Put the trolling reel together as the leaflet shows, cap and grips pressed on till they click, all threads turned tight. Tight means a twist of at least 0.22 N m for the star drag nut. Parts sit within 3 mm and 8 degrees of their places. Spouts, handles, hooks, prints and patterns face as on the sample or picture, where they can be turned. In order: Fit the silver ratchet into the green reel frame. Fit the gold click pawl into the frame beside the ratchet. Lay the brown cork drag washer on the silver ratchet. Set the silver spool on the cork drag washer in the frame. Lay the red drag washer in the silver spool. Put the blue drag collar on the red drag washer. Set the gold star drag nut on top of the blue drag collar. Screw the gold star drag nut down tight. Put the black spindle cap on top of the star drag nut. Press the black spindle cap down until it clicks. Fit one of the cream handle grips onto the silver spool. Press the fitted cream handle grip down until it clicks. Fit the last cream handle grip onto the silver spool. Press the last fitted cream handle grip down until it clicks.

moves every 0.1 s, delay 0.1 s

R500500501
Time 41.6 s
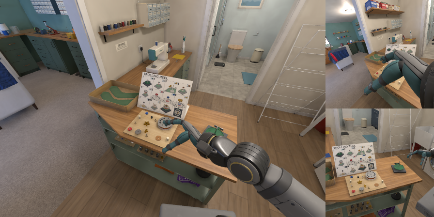C540 R501585312414549511506488599080t513490603i518589604m503590605e588587222

B503503496
B510511486
B520521473
B529531461
B536538452
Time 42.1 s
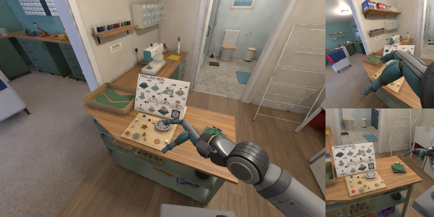C540 R501584319414549511506488599080t513490603i518589604m503590605e590586228

R499500502 B540541446
B542542444
B540541446
B536537452
B529530461
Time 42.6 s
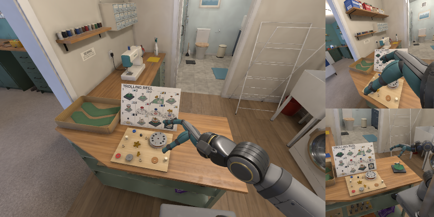C540 R499578314414549511507488599080t513490603i518589604m503590605e588580221

B520521473
B509510487
hold
hold
hold
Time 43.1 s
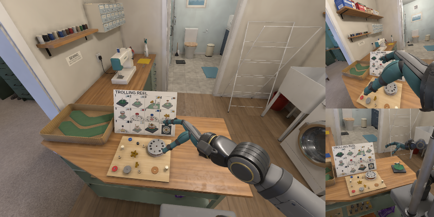C540 R504581312414549511506488599080t513490603i518589604m503590605e591584222

hold
hold
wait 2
R499500502500500499500
R495501504500500496500
R489502506500500493500
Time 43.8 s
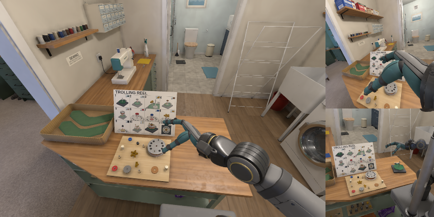C540 R505582313414550510505488599080t513490603i518589604m503590605e593584223

R482503508500499490500
R475505510500498487500
R468509511500497485500
R461514511500496483500
R455519509500494482500
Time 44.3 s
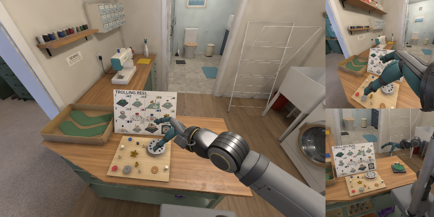C540 R496585316423564508501488599080t513490603i518589604m503590605e586572229

R450524506500493481500
R448529503499491482500
R448533500498491484500
R451536497497491486500
R456537495497491488500
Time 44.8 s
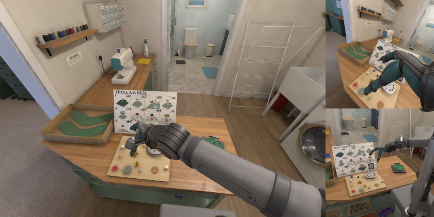C540 R474597318445584499485491599080t513490603i518589604m503590605e565555242

R463534493497492490500
R472528493497493492500
R481520495497495494500
R490511497
R497505499
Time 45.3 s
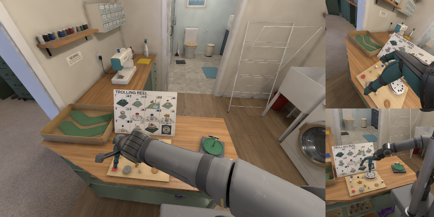C540 R458612315460591489473499596080t513490603i518589604m503590605e549551252

hold
hold
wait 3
R502499501
hold
R502499501
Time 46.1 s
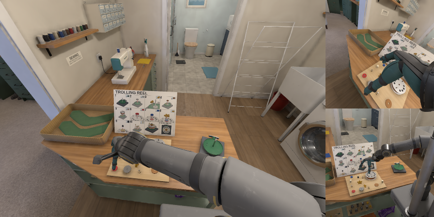C540 R457613314461591489472500596080t513490603i518589604m503590605e548551253

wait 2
R501500501
R501504501e499505498
R501511501e499512498
R501518501e499520499
R501524501e500523500
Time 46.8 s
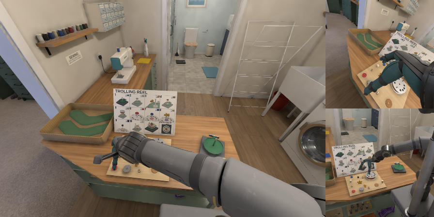C540 R453611317461591489473500596080t513490603i518589604m503590605e544548255

R501530501e499524501
R501529501e499524500
R501526500e500524500
R501523500e500524500
R501523500e500524500
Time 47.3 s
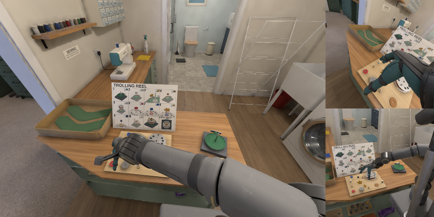C540 R452610315461591489473500596080t513490603i518589604m503590605e542545253

R501523501e500524500
R501523501e500524500
R501522501e500524500
R501523501e500524500
R501524501e500524500
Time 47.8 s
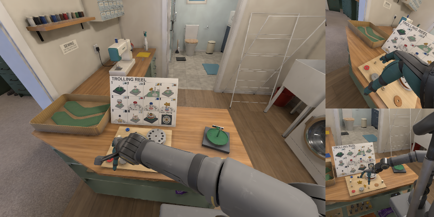C540 R456615322461591488472500596080t513490603i518589604m503590605e546550260

R501524500e500524500
R501522500e500524500
R501519500e501524499
R501513501e502520499
hold
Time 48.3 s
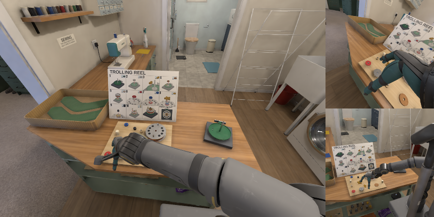C540 R456612315461591489472500596080t513490603i518589604m503590605e546549253

hold
hold
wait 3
Ri499500500m500493500
Ri497500500m500474495
Ri496500500m501455478
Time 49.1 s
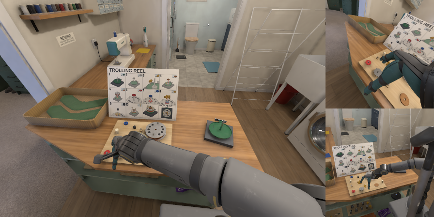C540 R453612317461591489472500596080t513490603i518589604m503588605e544549255

Ri496500500m502457461
Rm501474464
Rm500492482
Rm501498492
hold
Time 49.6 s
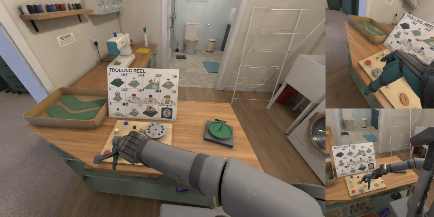C540 R453612317461591489472500596060t513489603i513588604m505537566e544549255

Rt500503501i500497501
R501503500t500508501i500492498m500500499
R501507500t500511497i500488493
R500509501t500511492i500488488
R500509501t500511487i500492488
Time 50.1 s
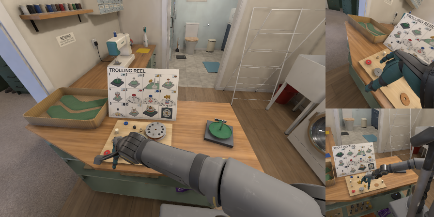C540 R453613317461591489472500596047t513497604i513578603m505537563e543549255

R501509501t500507491i500497494
R501508500t500505494i500498497
R501508500t500503500i500497499m500500499
R501509500t500509499i501490497m500500497
R501509501t500501499i499500500m499500500
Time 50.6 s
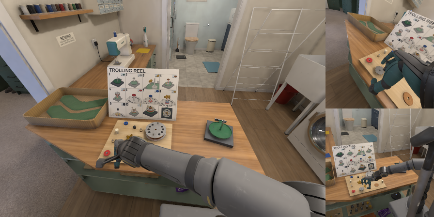C540 R453617317461591489472500596031t513509592i513569592m505537562e542549255

R500509501t500499498i500503500m500500501
R500508501
R501508500i500502500
hold
hold
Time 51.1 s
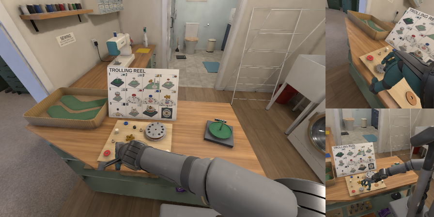C540 R453621317461591489472500596030t513510591i513569591m505537562e540549256

hold
R500500502
R500504507
R499509513
R499514519
R498517522
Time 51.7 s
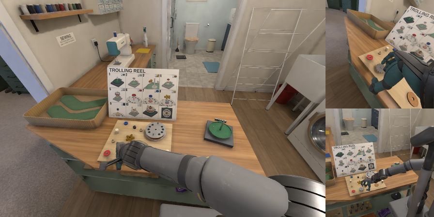C540 R453623315461591489472500596030t513510591i513569591m505537562e539549255

R498518524
R498518524
R499517521
R500516516
R500514509
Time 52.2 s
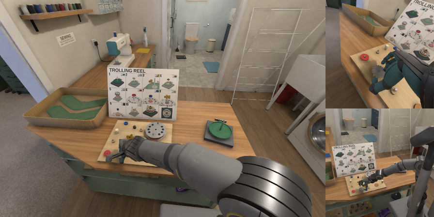C540 R451632329461591488472500596030t513510591i513569591m505537562e531551265

R500512504
R501508501
hold
hold
Rt500501499i500497500
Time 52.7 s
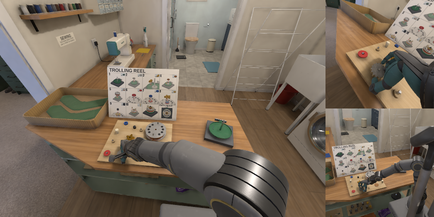C540 R451637331461591489472500596030t513510591i513569591m505537562e528552268

Rt500504499i500495500
Rt500505500
Rt500505500i500495500
Rt500501500i500498500
Rt500505499i501494498m500500498
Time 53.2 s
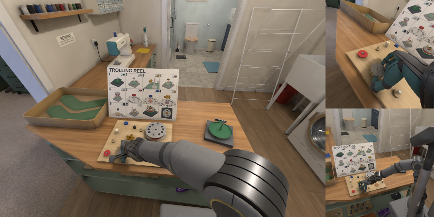C540 R451637331461591489472500596025t513513591i513565591m505537562e528552268

Rt501509498i502490497m500500497
Rt501510498i502490497
Rt501510498i501489497m500500497
Rt501511498i501489497
Rm500500497
hold
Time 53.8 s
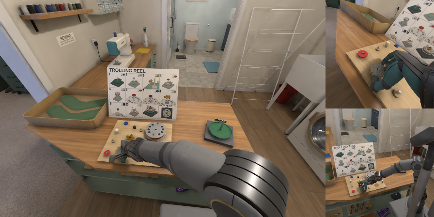C540 R451637331461591489472500596023t513514590i513564591m505537559e528552268

hold
R500493501t502511497m500500498
R501484501
R501472501
R505464502501501500500m500500498
R521465505500505500500
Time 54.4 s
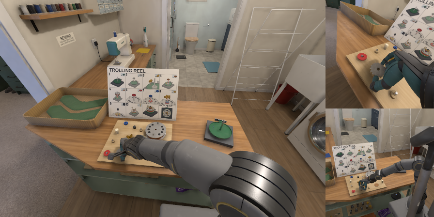C540 R451632331461591489472500596023t513515591i513564592m505537555e530551266

R538470509500510500500
R552479513500514500500
R559487514500516500500
R562492515500517500500
R563493515500517500500
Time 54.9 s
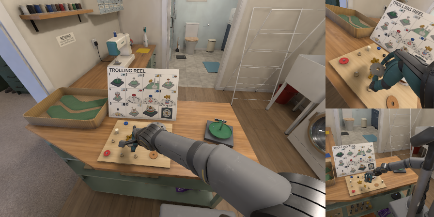C540 R465620335460591494485500599023t514515591i513564592m505537553e541549257

R562493515500517500500
R562493515500517500500
R562493515500517500500
R562493515499517499500
R562493516500517499500e507503489
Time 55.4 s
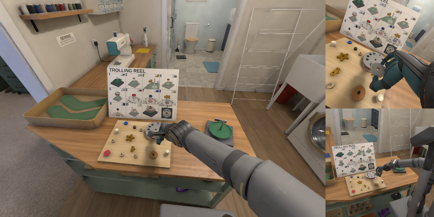C540 R494617342459591506512499599023t514515591i513564592m505537553e548550247

R562494516500517499500
R562493515500517500500
R562493515500517500500
R562493515500517499500
R562493516500517499500
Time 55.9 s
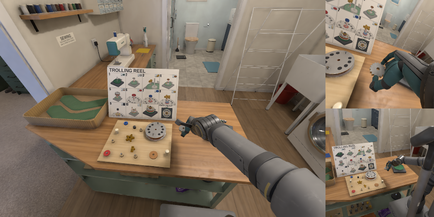C540 R526614350463591517541500591023t514515591i513564592m505537553e550551243

R561493516500517499500
R561493516500517500500
R561494515500517500500
R560495515500517500500
R555499514500515499500
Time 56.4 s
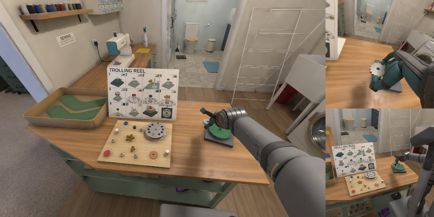C540 R554610357469591526564500577023t514515591i513564592m505537553e548550247

R549502513500513499500
R539504511500511499500
R530504508501509500500
R517503505
R508501502
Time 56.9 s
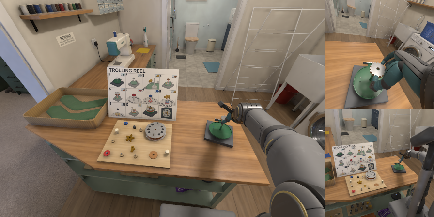C540 R576611362475591532578500562023t514515591i513564592m505537553e545549257

R502500501500501499500
hold
hold
hold
hold
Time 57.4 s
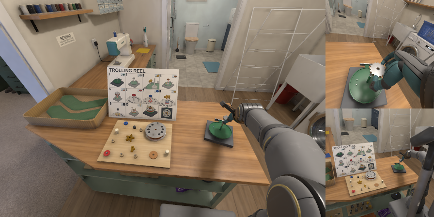C540 R578612363476591533580499560023t514515591i513564592m505537553e545549258

hold
R500500500
R499500500
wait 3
R499501501
R498502502
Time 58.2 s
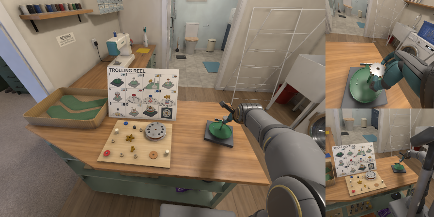C540 R577612363476591533580499560023t514515591i513564592m505537553e545549258

R496502503
R496502503
R497503503
R498504502
R499504501
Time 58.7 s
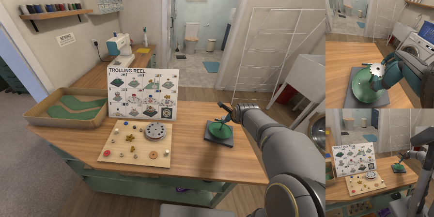C540 R576613364476591533580499560023t514515591i513564592m505537553e545549259

R500503500
R501504500
R501505500
R501506500t499510498i502488496m500501499
R501506500
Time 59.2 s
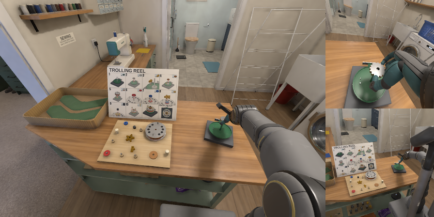C540 R575614364476591533580499560023t514515591i513564592m505537553e545549260

R501506501
R500506500
R500506500
R500506500
R501507500
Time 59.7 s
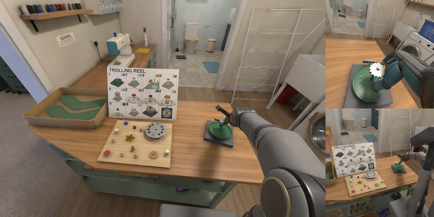C540 R575618364476591533580499560023t512514591i513563592m505538552e544549261

R501506500
R501506500
R501506500
R500506500t502511497i502489496
R500506500
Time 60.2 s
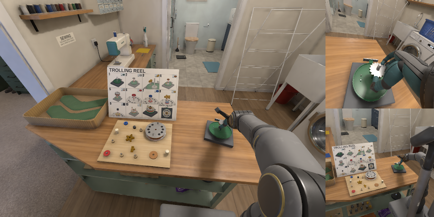C540 R576621364476591533580499560023t512514591i514563592m505538552e544550262

R500506500
R501506500
R501506500
R501506500
R500506500
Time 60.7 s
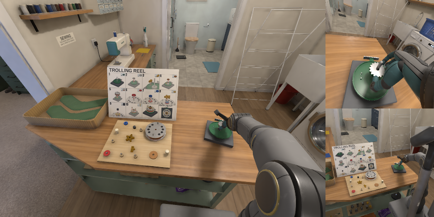C540 R576624364476591533580499560023t513514591i514563592m505538552e544550263

R500506500
R500506501
R501507501
R501507500
R501506500
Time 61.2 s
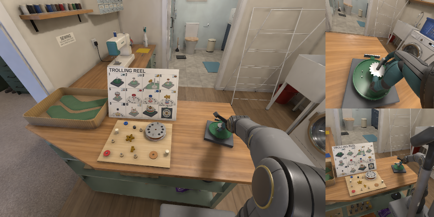C540 R576627364476591533580499560023t513514591i514563592m505538552e544550265

R500506500
R500506500
R500506500
R500506501
R500506501
